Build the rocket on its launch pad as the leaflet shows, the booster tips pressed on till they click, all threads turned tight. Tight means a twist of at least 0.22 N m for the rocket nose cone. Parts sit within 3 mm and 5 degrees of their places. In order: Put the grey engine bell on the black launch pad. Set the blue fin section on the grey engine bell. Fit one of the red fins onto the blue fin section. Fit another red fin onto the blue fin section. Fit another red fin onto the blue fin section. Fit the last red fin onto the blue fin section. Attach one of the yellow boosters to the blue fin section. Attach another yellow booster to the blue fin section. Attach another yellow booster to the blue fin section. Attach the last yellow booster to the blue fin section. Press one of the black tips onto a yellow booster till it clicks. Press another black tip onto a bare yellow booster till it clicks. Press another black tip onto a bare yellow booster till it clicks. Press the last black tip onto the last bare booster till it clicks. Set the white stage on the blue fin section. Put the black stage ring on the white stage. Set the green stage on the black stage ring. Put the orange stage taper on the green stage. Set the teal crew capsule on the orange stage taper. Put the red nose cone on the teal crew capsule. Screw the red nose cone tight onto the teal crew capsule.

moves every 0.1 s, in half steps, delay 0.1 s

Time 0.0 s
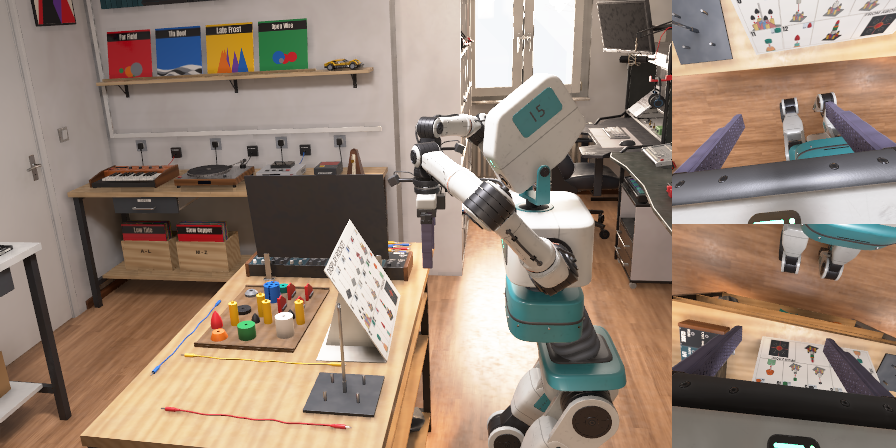C518 R562651715500600500484500401128e609597772 L551655645500600500516500599128e574601575

hold
R500494500 L500494500
R500482500e500482500 L500482500e500482500
R500466500e500464500 L500466500e500464500
R500454500e500456500 L500454500e500456500
R500448500e500456497 L500448500e501456501
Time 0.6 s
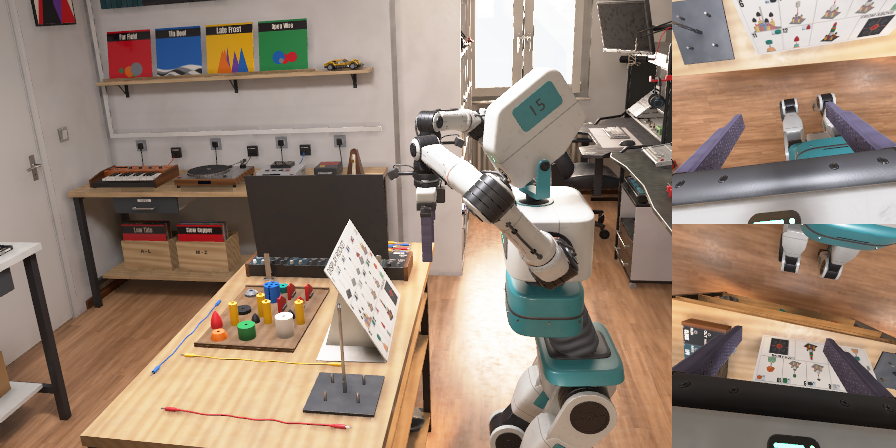C518 R562645715500600500484500401128e609593772 L551650645500600500516500599128e574597575

R500454500e501458499 L500454500e501458501
R500460500e500460500 L500460500e500460500
R500466500e500462503 L500466500e499462499
R500478500e498468504 L500478500e497468497
hold
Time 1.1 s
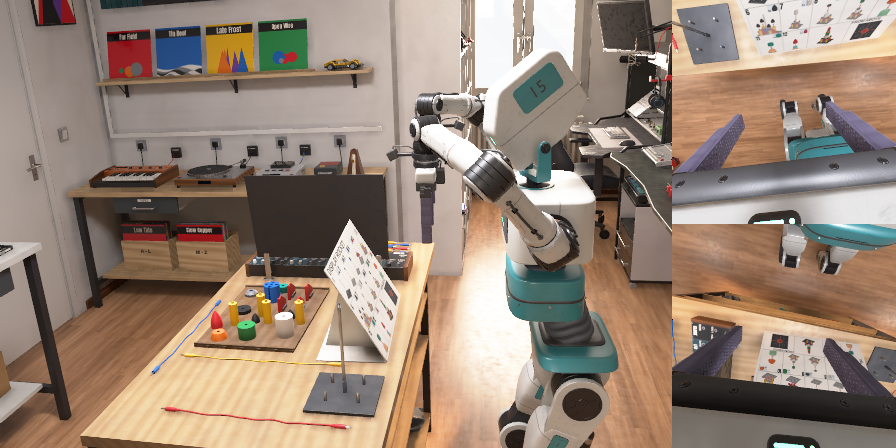C518 R562633715500600500484500401128e609582771 L551638645500600500516500599128e574585575

hold
hold
hold
hold
B500500502
B501500507
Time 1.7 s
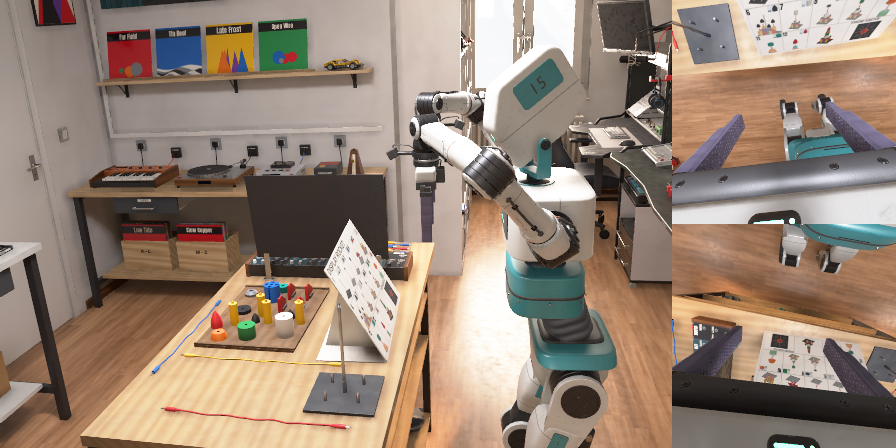C518 R562633715500600500484500401128e609580772 L551638645500600500516500599128e574584575

B502500516
B503500525
R499500499 B505500534
B506500542
B506500550
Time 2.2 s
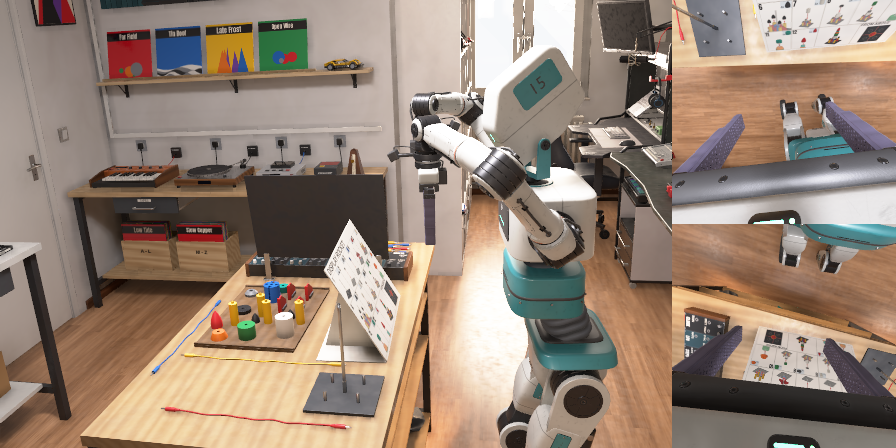C518 R558633709500600500491500400128e600580769 L551638639500600500509500600128e580584571

R499500499 L500500497 B507501556
B508501562
B509501568
B510500573
B510500576
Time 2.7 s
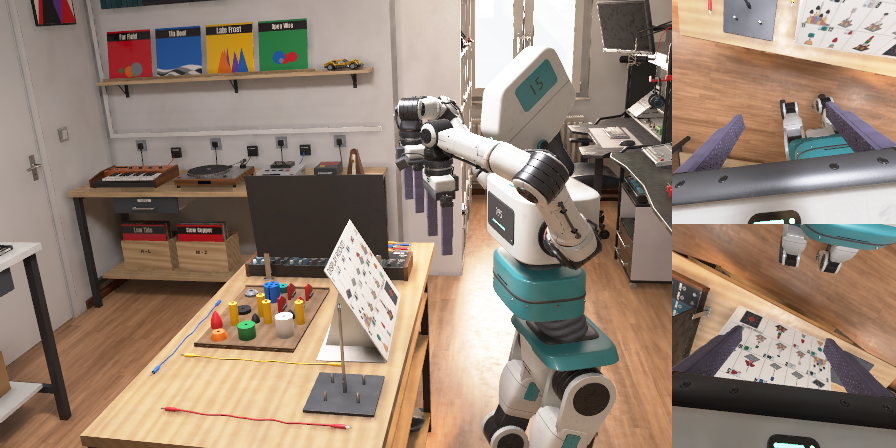C518 R546633690500600500513500401128e574580758 L555638619500600500487500599128e598584559

B510501579
R501500499 B510501580
L501500499 B511501581
B511501581
B510501580
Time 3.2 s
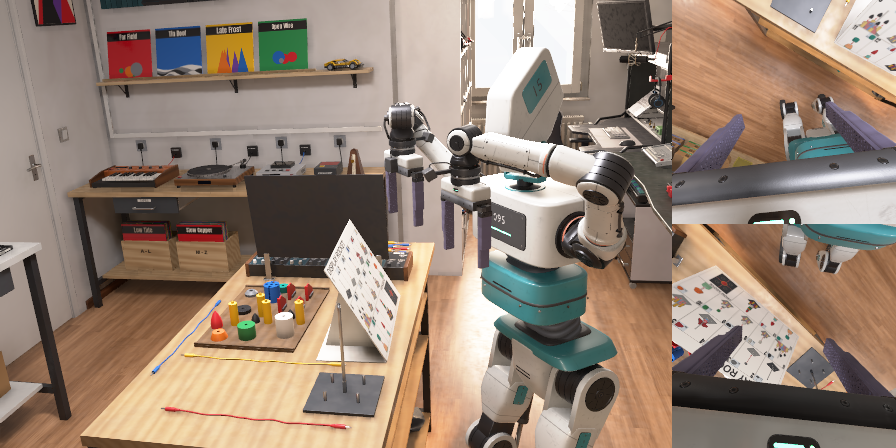C518 R538633660500600500542500409128e544580733 L568638596500600500458500591128e627584551

B509501577
B509500573
B509500569
B509500564
B508501558
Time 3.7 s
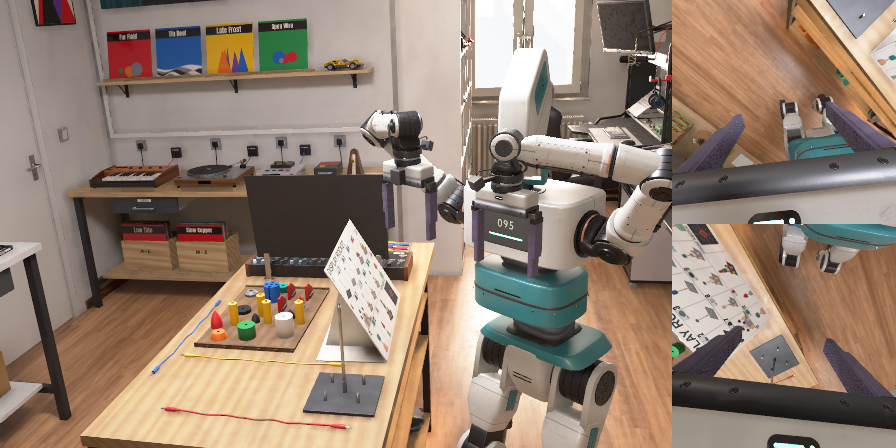C518 R539633631500600500566500425128e524580703 L586638578500600500434500575128e655584552

L500500500 B507501551
B506500544
B504500536
R497500503 B503500528
B502500519
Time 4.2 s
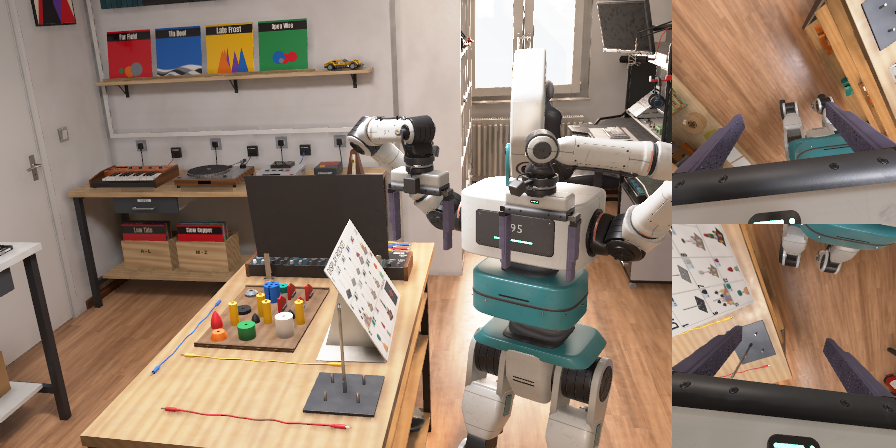C518 R543633612500600500579500439128e516580681 L599638569500600500421500561128e672584557

L499500501 B502500510
R499500501 B501500508
B500500518
B500500536
L504500499 B500500551
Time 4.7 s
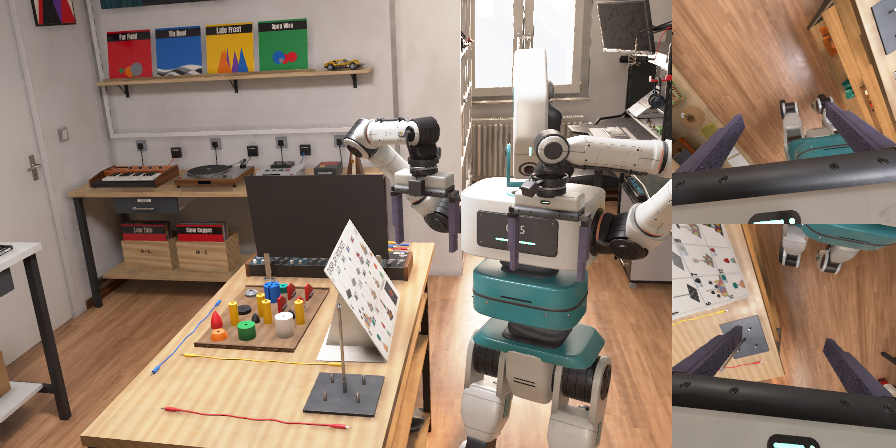C518 R545633607500600500583500444128e514580674 L604638568500600500417500556128e678584559

R503500497 B500500557
B500500555
B500500544
B500500527
hold
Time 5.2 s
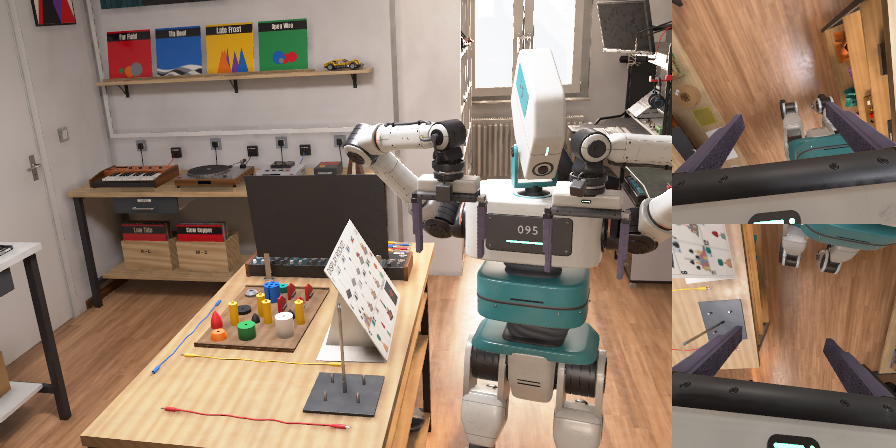C518 R557633593500600500592500461128e513580652 L622638565500600500408500539128e696584571

L497500500
R499500501
hold
hold
hold
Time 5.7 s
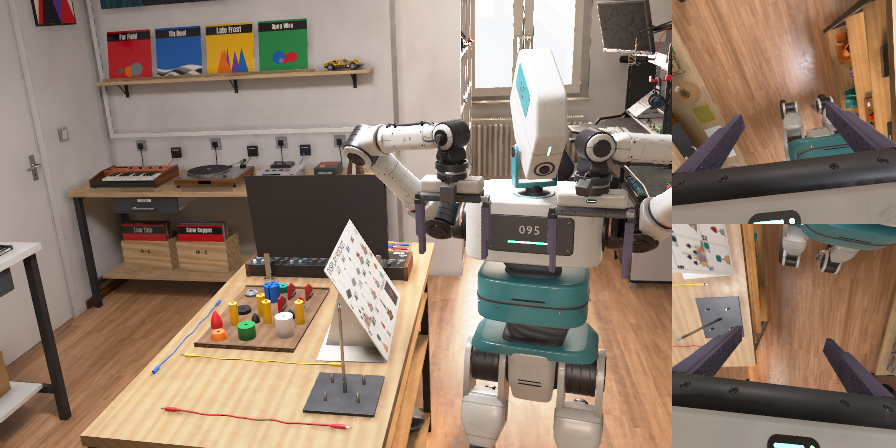C518 R558633592500600500592500462128e513580651 L623638565500600500407500538128e697584572

hold
R492498488494498500500
R484496474490496501500
R480496469489494502500
R480496469487494501500
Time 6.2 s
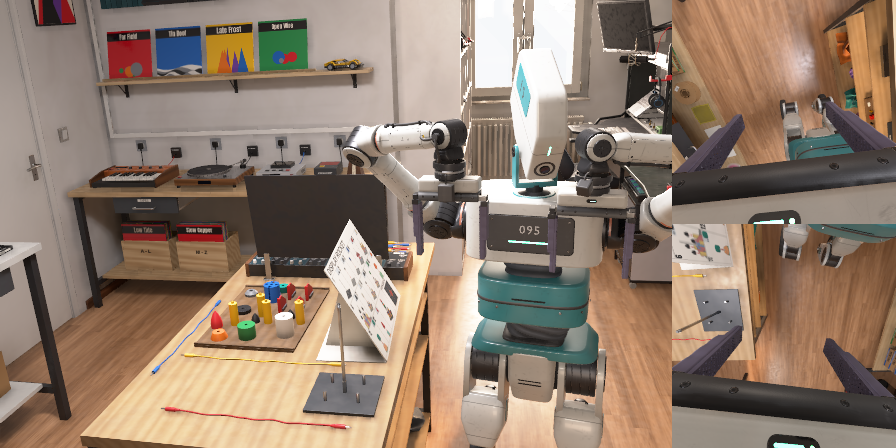C518 R556633589500600495593499464128e513581651 L623638565500600500407500538128e697584572

R480494472487494501500
R477494472487494504500
R474492465484494503500
R467488457481494503497e492504510
R452480444475492509500e491506514
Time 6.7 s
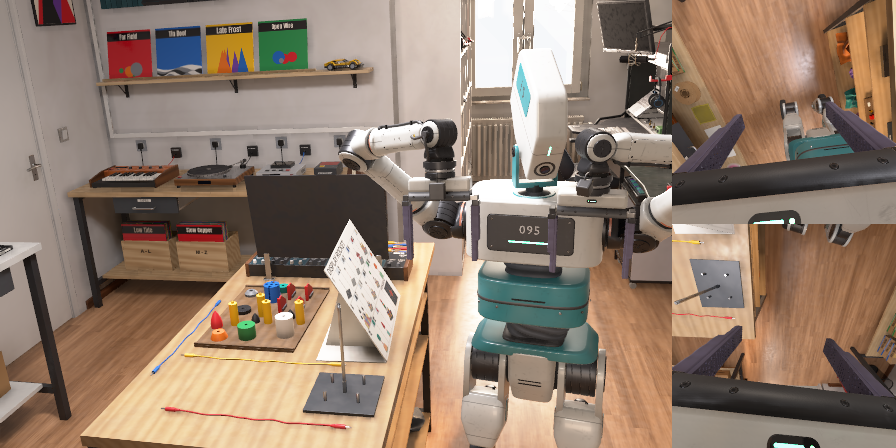C518 R550631580499598482595496470128e510583652 L623638565500600500407500538128e697584572

R438474432470490511496e484512515
R427468428465490512500e479516516
R420464429465492515500e479516516
R417460435467494517500e481518515
R414456440468494518497e481518517
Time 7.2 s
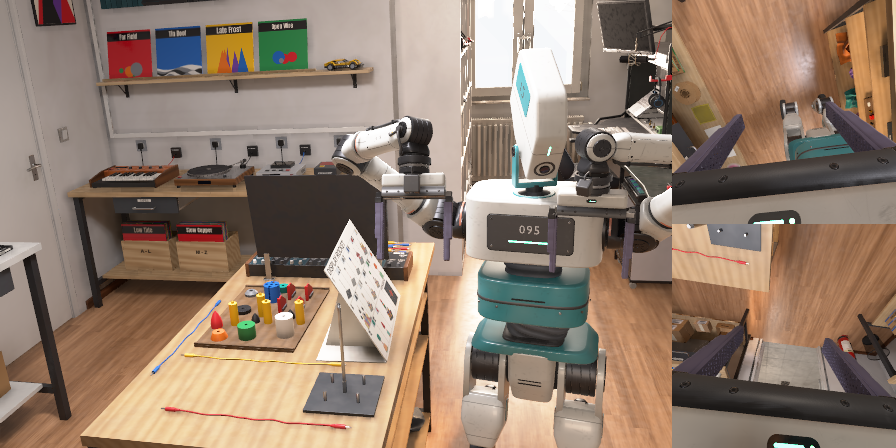C518 R531623562490589455598500479124e506586655 L623638565500600500407500538128e697584572

R408454446468496521500e482516519
R405452451469500522500e485516519
R402450459472502523500e485518519
R401448465473502524500e485518519
R399448475473504524500e483518520
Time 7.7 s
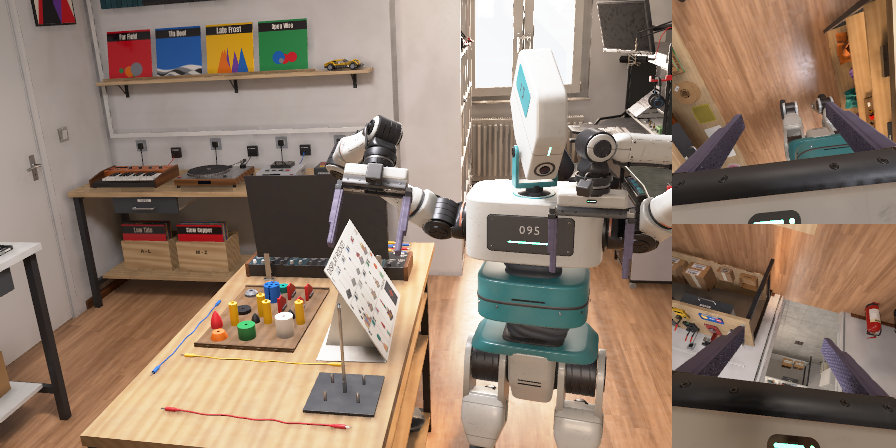C518 R505610548476570433597513479121e501591660 L623638565500600500407500538128e697584572

R398448482476506524496e483518520
R396448489477506526500e485518519
R395450494477508526495e486518521
R397452502480510526500e488518519
R396452510482512527500e489518518
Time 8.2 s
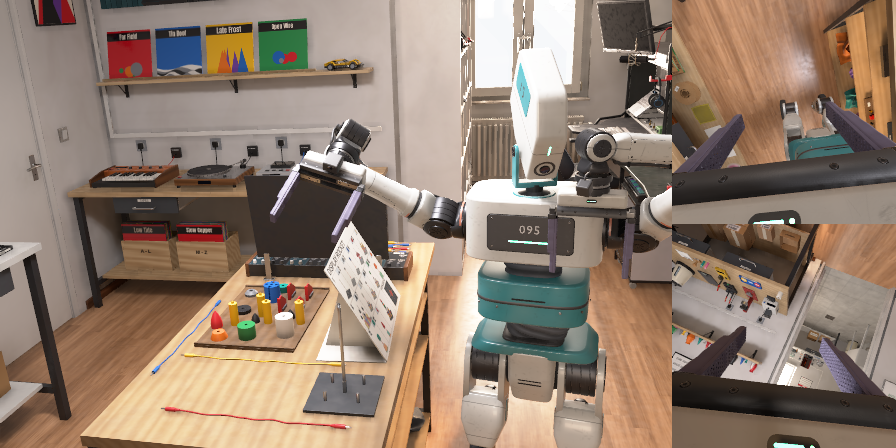C518 R477596545458546422590530469116e497596665 L623638565500600500407500538128e697584572

R397454517483512526500e488520519
R397454523483512526497e488520519
R398458530486514526500e488520519
R398460536487514528500e489522518
R400462541490516528500e490522519
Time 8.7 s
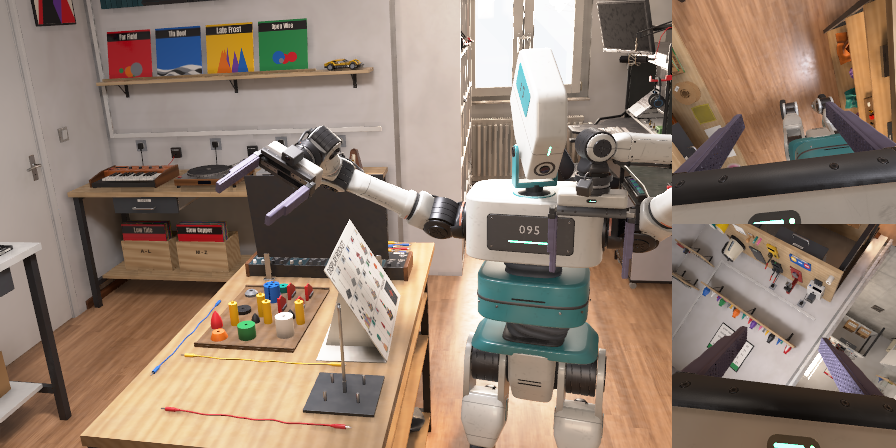C518 R448583551440522423576546454113e494601670 L623638565500600500407500538128e697584572

R401464549490516528497e489522518
R405468553492516526500e489524521
R406472557492516526500e489528521
R409476563494518527500e490528519
R410480567497518527497e492528521
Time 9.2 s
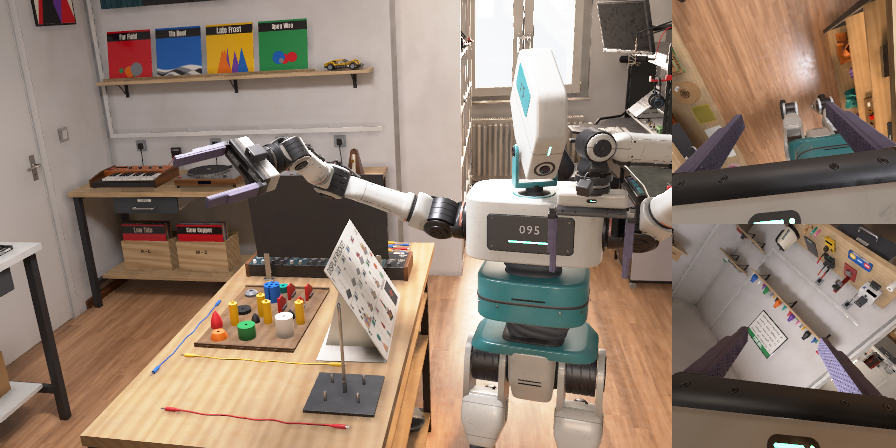C518 R422575565427500432555559441110e491607675 L623638565500600500407500538128e697584572

R414482572497518527500e492528521
R418488574498518528500e492530521
R422496578501518526500
R425502581504516526495
R428508584507516526500
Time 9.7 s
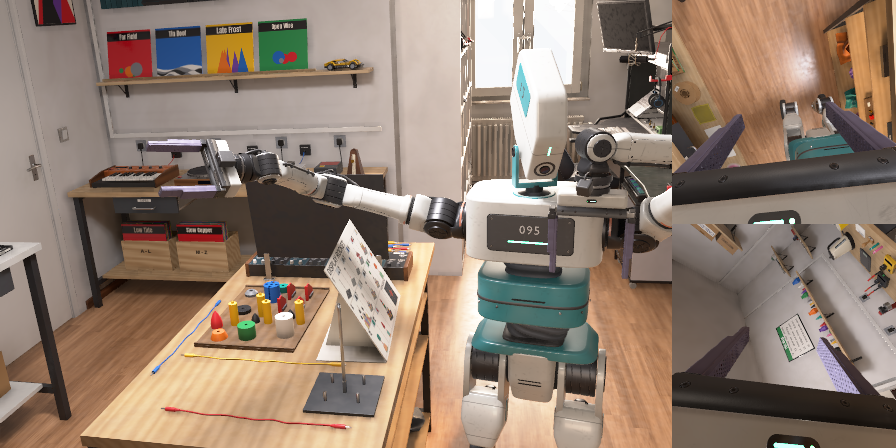C518 R399572586419480445528570434102e489615681 L623638565500600500407500538128e697584572

R432516586509514525500
R438526583510512523500
R442536582513512521496
R448546579515510516500
R455550573516506512500
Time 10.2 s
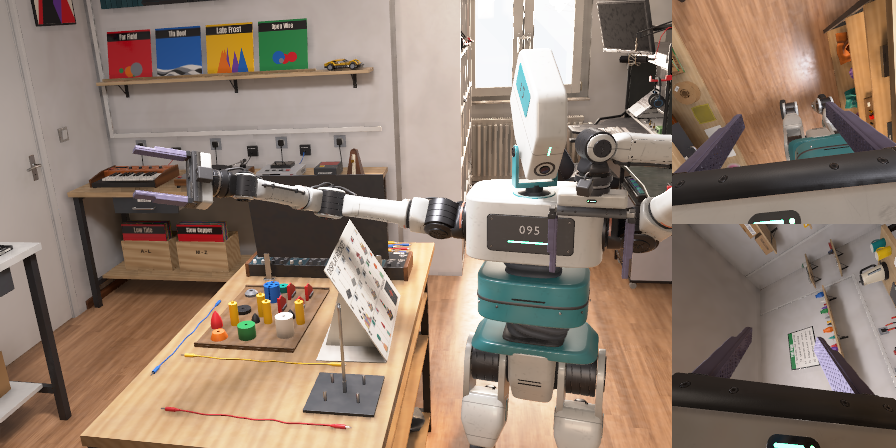C518 R382579608419468452504580440098e488626688 L623638565500600500407500538128e697584572

R474534545511504506500
hold
hold
R500498497
hold
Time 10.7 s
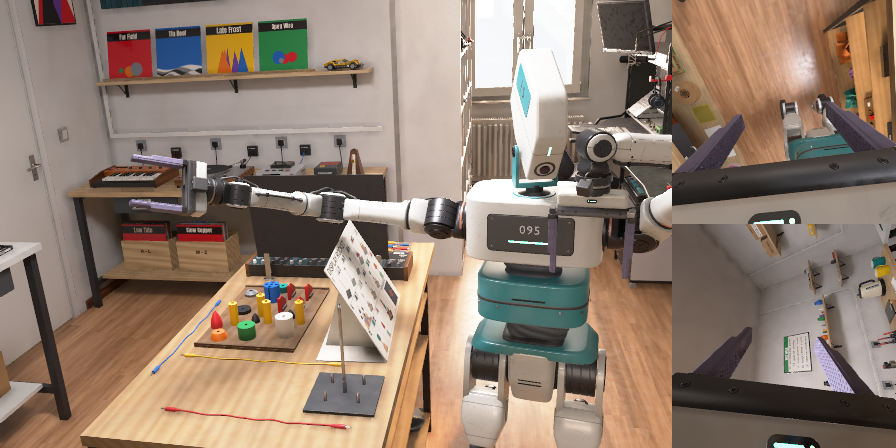C518 R377584616419468451499584446098e488631692 L624638565500600500407500538128e697584572

hold
R486532529508500503497
R470560554518502505495
R472560552515502502500
R486538526508500500500
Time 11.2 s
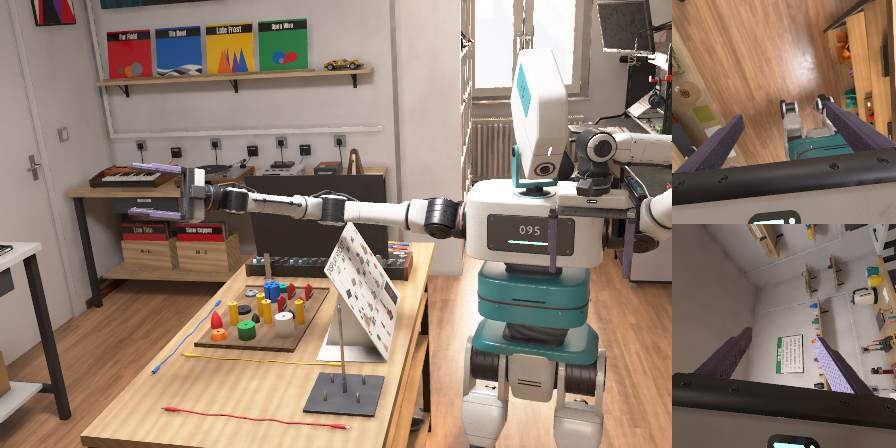C518 R373592623419470450497588452098e489634694 L623638566500600500407500538128e697584572

R492528515507500499500
R492526515507500499500
R489528521506500497500
R490528522506500497500
R490540525510500496500
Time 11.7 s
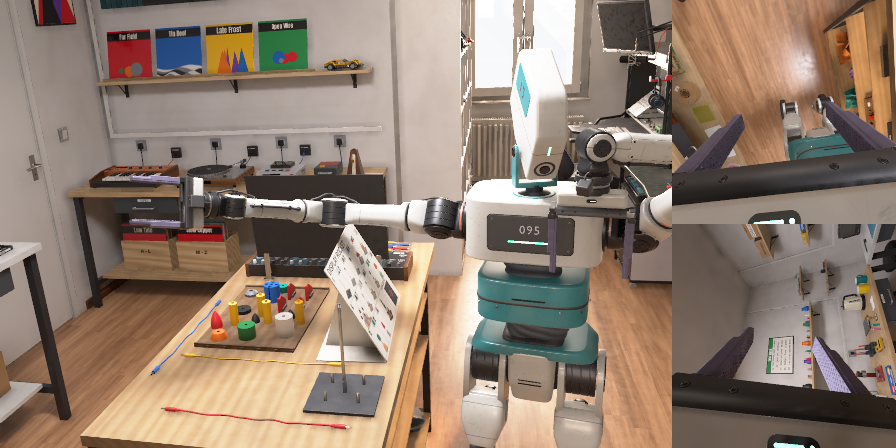C518 R370600629419474448498591458093e490636697 L623638566500600500407500538128e697584572

R487566539516498494497
R484588554519498488500
R486596559519498485500e512502532
R490598558521498484500
R494598556519498483496
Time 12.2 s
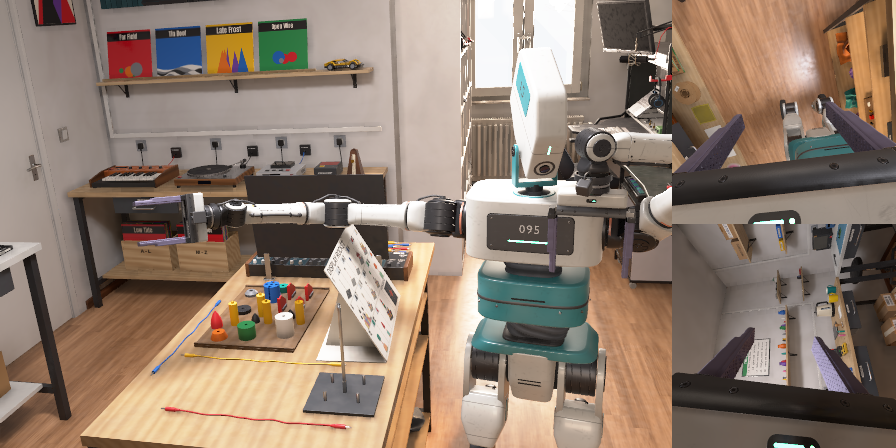C518 R367621641418489443507596472090e492639703 L623638566500600500407500538128e697583572

R497600556518500481494
R500598559518502478500
R505598563518502478500
R509596564518502478500
R512594567518502475496
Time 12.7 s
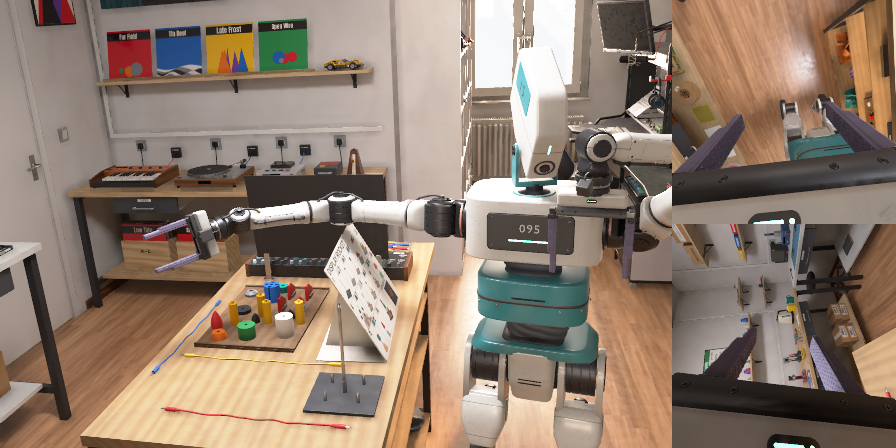C518 R368648658418514444524596489084e496638710 L623638565500600500407500538128e697583572

R515594567517504474500
R519592572517506474500
R522588572518506475500
R526584576520508474496
R530582578520510474500
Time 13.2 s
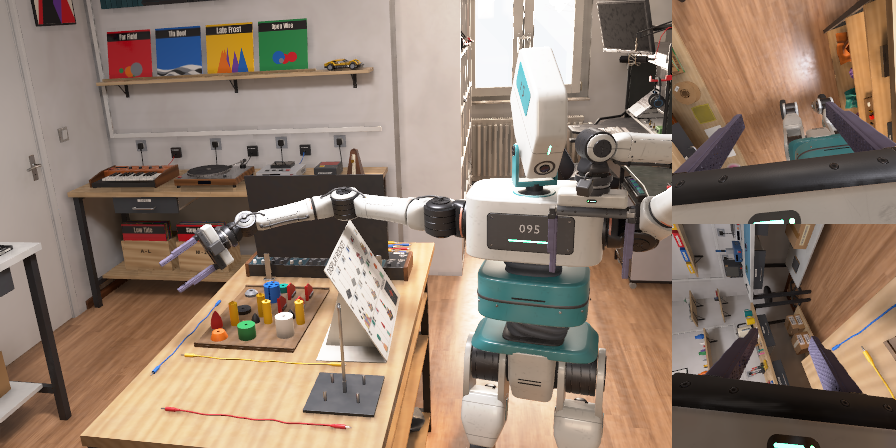C518 R373673677422541453546589502076e499635715 L623638565500600500407500538128e697583572

R533578581521510476500
R537574583521510476500
R539570586524512476496e508482509
R541564590525512477500
R543558590527512479497
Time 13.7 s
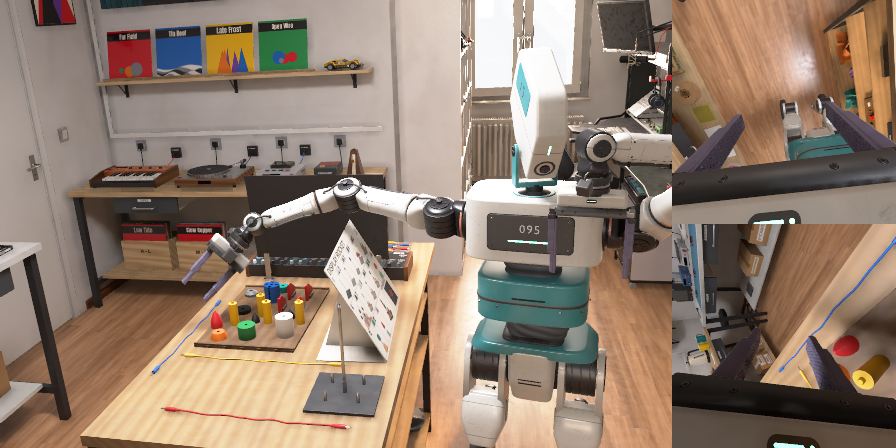C518 R382693700431566472565574513072e502630718 L623638565500600500407500538128e697583572

R547552595529512479500
R548544592531512480500
R546536590532510482500
R545530586533508486495
R544522582535504488500
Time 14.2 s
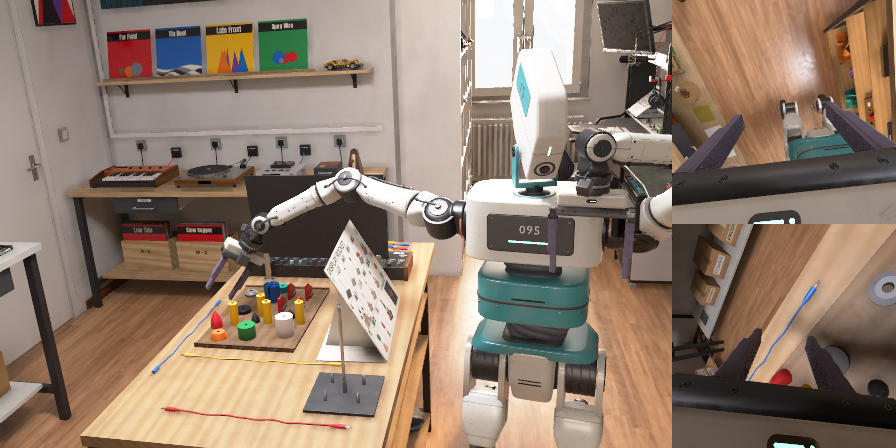C518 R395705725442581499579556524064e503622718 L623638565500600500407500538128e697584572

R541516576535500488500
R536510567536498489500
R534506558536494492496e495472480
R533502548536490492500e495474480
R529500541533488492500e491476475
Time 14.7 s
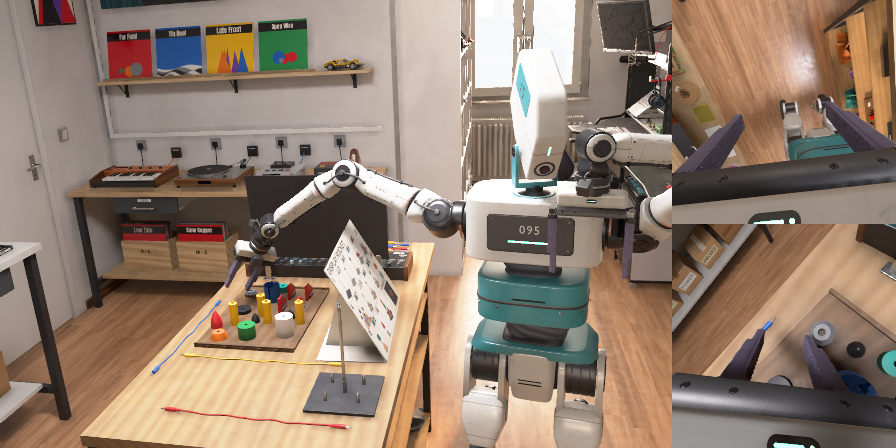C518 R406708744449582526582538542060e503614714 L623638565500600500407500538128e697584572

R525500531532484490500
R523502522530480492496
R522504513527478492500
R518504508525480491500
R514504504517484492500
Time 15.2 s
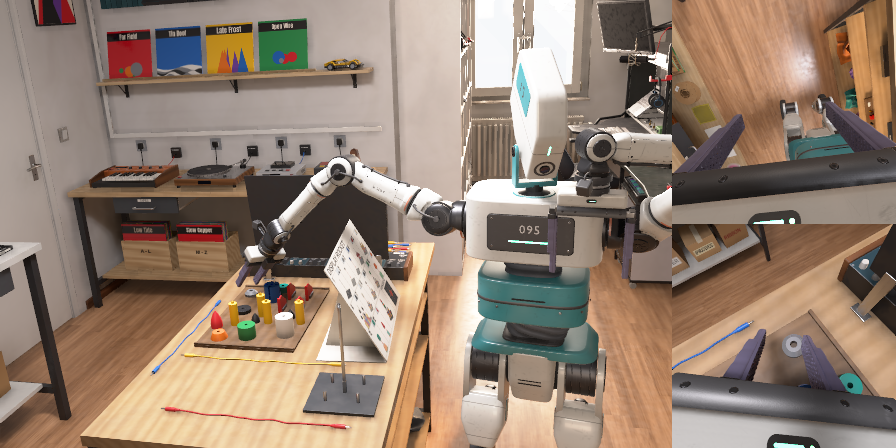C518 R412709750449577540575516564056e500608705 L623638565500600500407500538128e697584572

R511506501510488493500
R508504500507492496500
R504502499504496499500
R503502497
hold
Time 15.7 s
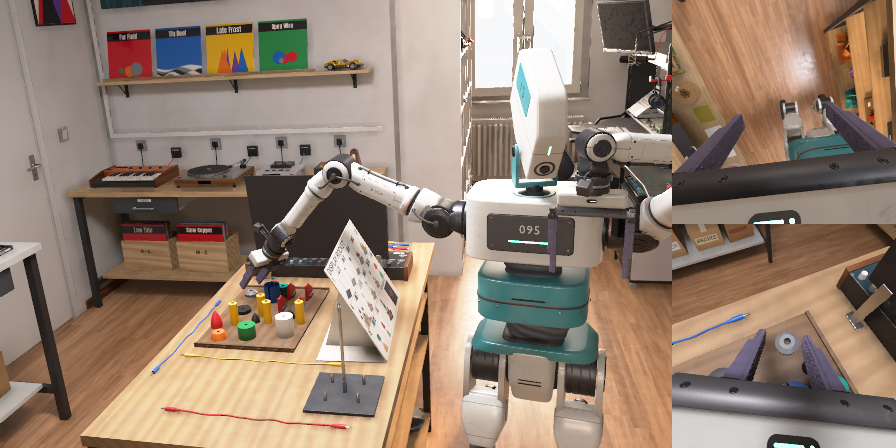C518 R415710750449575542570508571056e497606698 L623638565500600500407500538128e697584572

hold
hold
hold
R500482503503508497500
R503468503506518497497
R506470500506524497500
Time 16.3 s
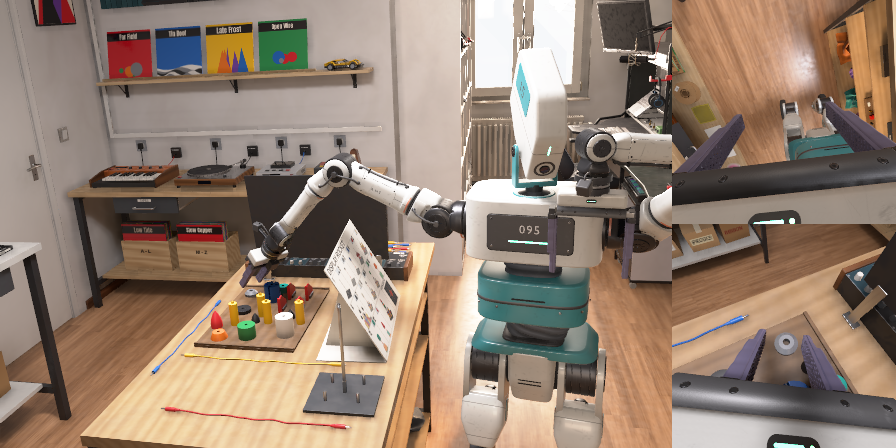C518 R415707751451575545573506568056e497606698 L623638565500600500407500538128e697584572

R504486499506524495500
R501512501506514495500
R498532504504504496500
R497526505
hold
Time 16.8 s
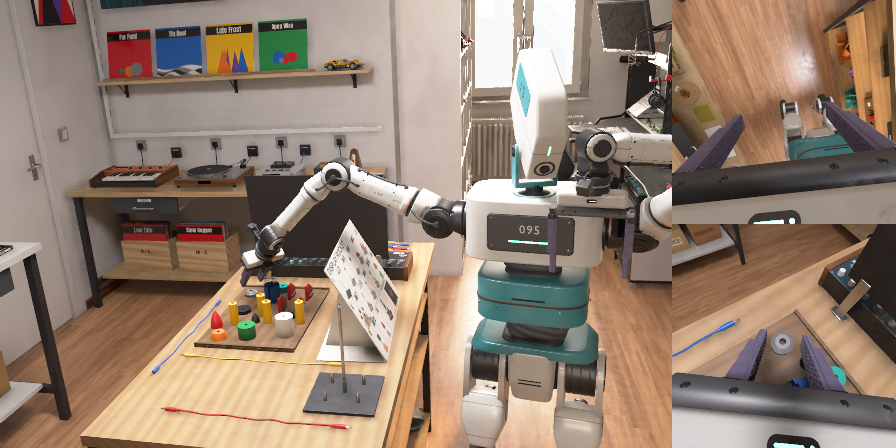C518 R415709751461574554581500558053e495608696 L623638565500600500407500538128e697584572

R500500500500500500500
hold
R500500500
hold
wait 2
R496514504
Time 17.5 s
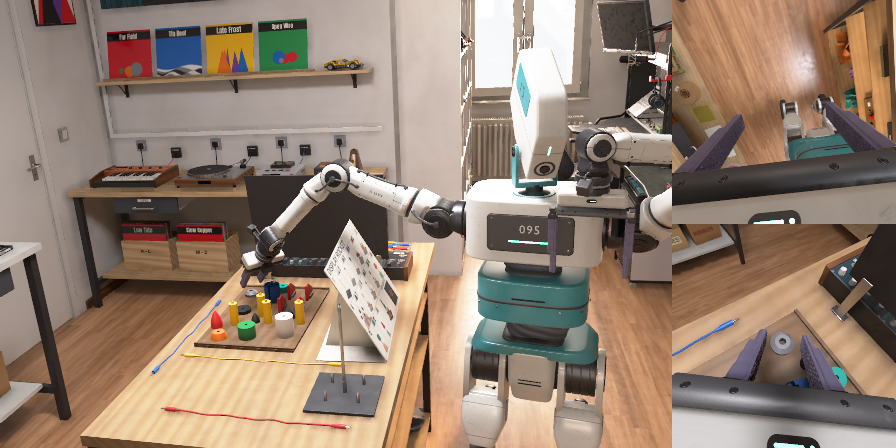C518 R415709751461574554581500558053e495609697 L623638565500600500407500538128e697584572

R492530510
R492538512
R491532511
R494524508
R495518507
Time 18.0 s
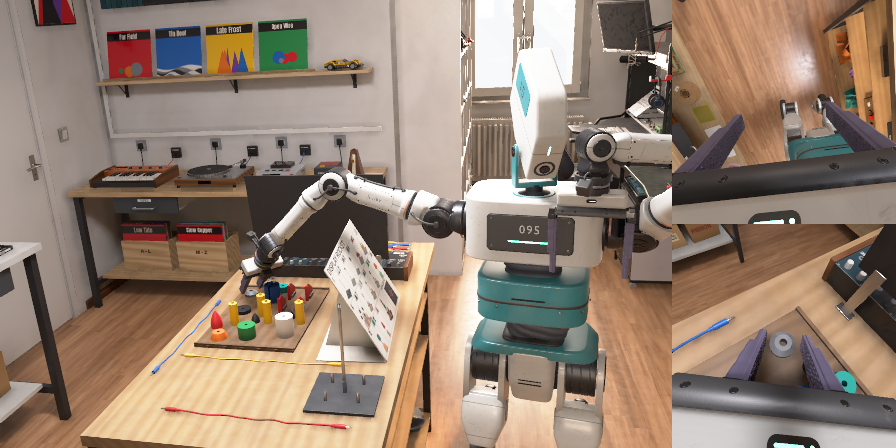C518 R414716754461574554581500558053e493616698 L623638566500600500407500538128e697584572

R497510503
R499504501
hold
R500500500500500500460
R500500500500500500460
R500500500500500500460
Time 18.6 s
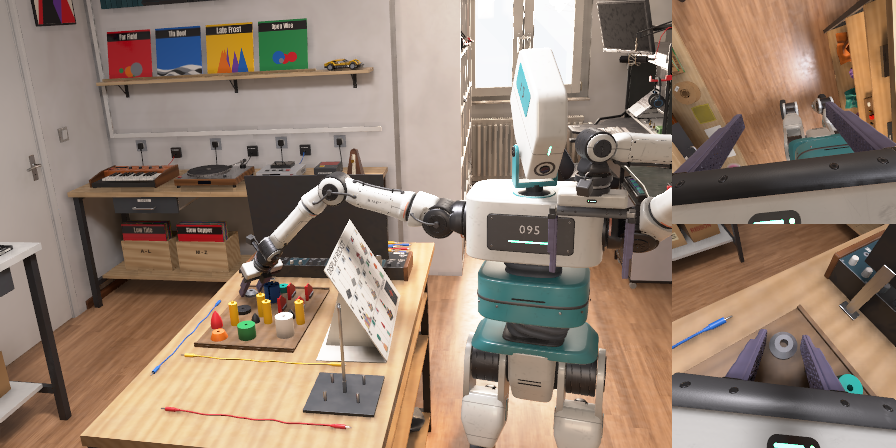C518 R413718755461574554581500558053e493619698 L623638565500600500407500538128e697584572

R500500500500500500460
R500500500500500500490
R500500500500500500490
R500500500500500500490
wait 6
R503482497
R505462493
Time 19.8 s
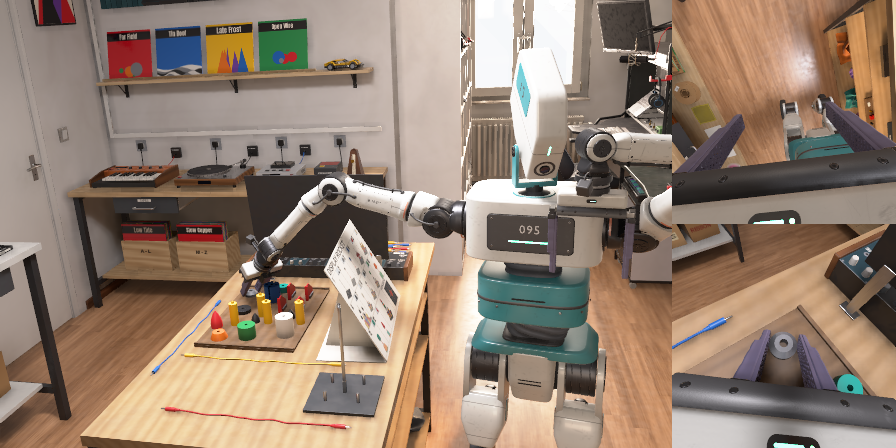C518 R413718754461574554581500558042e493619698 L623638565500600500407500538128e697584572

R511440485
R517428471500498500500
R524428449500492500500e531418480
R528438426499488499500e533418471
R530450411499482499500e531424453
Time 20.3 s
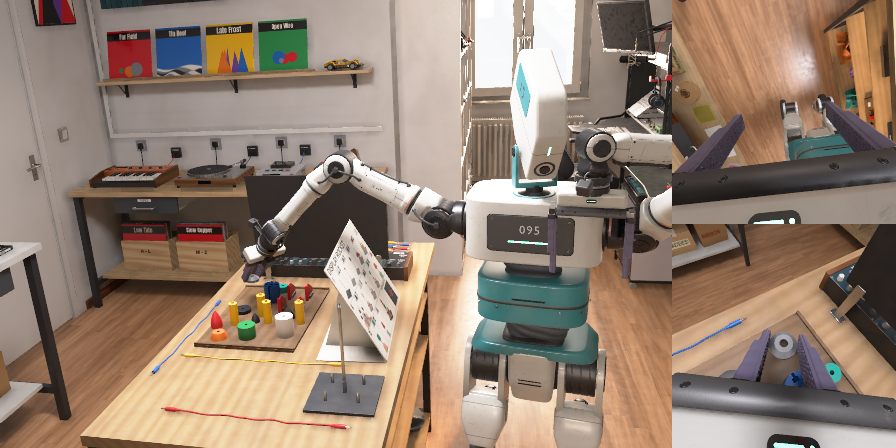C518 R417701746458574553579501562042e497603694 L623638565500600500407500538128e697584572

R532458404500478497500e531430445
R532464398499478499500e534438442
R532462398500478500500e540442445
R534464400499478499500e547446471
R534464400499478499500e553452514
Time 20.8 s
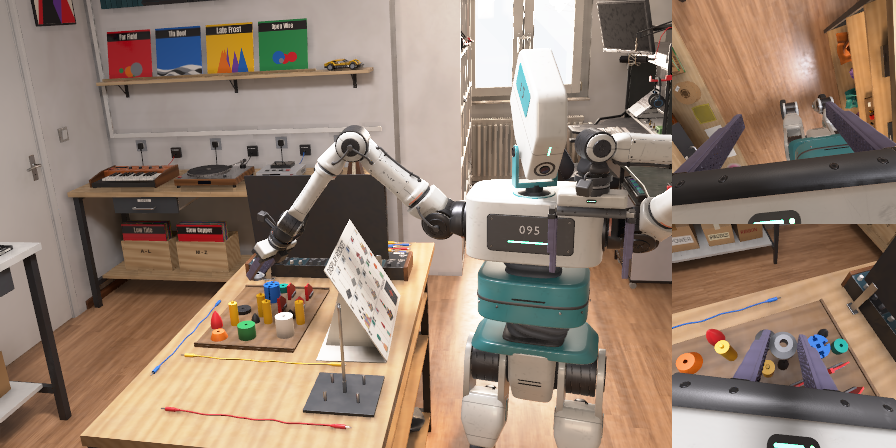C518 R426689719449574544565500576042e507584679 L623638565500600500407500538128e697584572

R532464401499478499500e556462547
R529464407500480500500e549474558
R522470423500482500500e535486551
R516480443499488499500e522496539
R509490471499494499500e511500525
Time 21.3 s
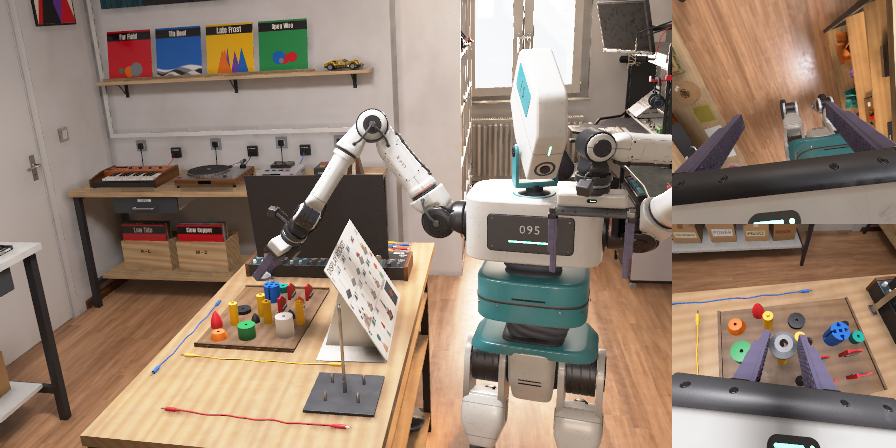C518 R434680695442574534550500587042e520575688 L623638565500600500407500538128e697584572

hold
hold
hold
hold
Re498512528
Re498526558
